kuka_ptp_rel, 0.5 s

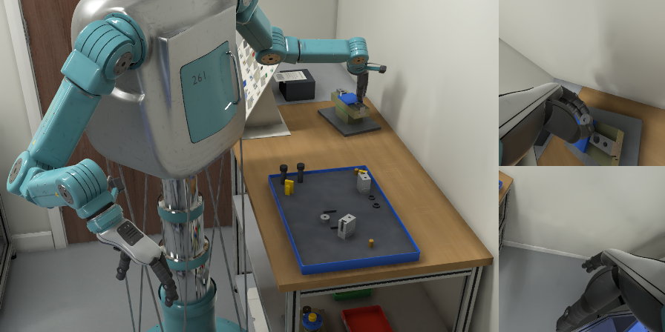R joints -22 29 46 124 53 -83 -15, 287 -482 1093, 0 0 -100, 100 0 0, 96, tips 15 -12 123, 21 106 124, 4 106 125. L joints -6 41 32 67 3 -74 74, 213 740 958, 0 0 -100, 28 -96 0, 18, tips 16 -31 124, 24 -64 124, 6 -64 124. Torso joints 514. Base. Camera 910 -1150 1888, -44 73 -52, 86 51 -1

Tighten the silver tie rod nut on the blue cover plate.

R: PTP_REL {A1 0.14, A2 0.14, A3 -0.07, A4 -0.17, A5 0.02, A6 -0.04, A7 0.03}
L: PTP_REL {A1 -22.44, A2 8.70, A3 0.80, A4 -0.88, A5 45.80, A6 33.18, A7 -54.98}
L: GRIP(0.3)
L: SET_thumb({thumb_x 1.0, thumb_y -16.2, thumb_z -9.1})
L: SET_index({index_x -1.7, index_y 10.2, index_z -3.6})
L: SET_middle({middle_x -0.5, middle_y 9.2, middle_z -4.0})
